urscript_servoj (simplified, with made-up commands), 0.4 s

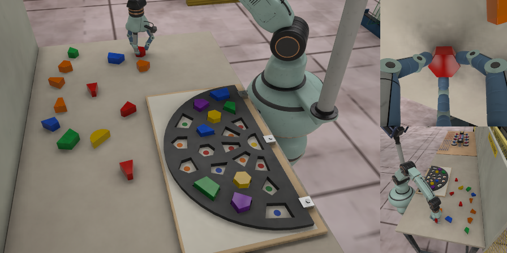R joints 34 38 82 4 56 -43, 478 -325 30, 0 0 -100, 99 13 0, 38, tips 0 -27 146, 24 14 146, -23 13 146. Torso joints 308. Base. Camera 583 918 742, -19 -70 -69, -97 24 2
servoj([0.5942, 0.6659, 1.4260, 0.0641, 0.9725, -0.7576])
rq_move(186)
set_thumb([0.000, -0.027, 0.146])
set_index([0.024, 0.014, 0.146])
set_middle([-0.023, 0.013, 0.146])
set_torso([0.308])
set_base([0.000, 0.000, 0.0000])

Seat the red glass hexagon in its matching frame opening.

servoj([0.5957, 0.6452, 1.4154, 0.0630, 1.0040, -0.7568])
rq_move(214)
set_thumb([0.000, -0.019, 0.144])
set_index([0.013, 0.008, 0.142])
set_middle([-0.011, 0.006, 0.142])
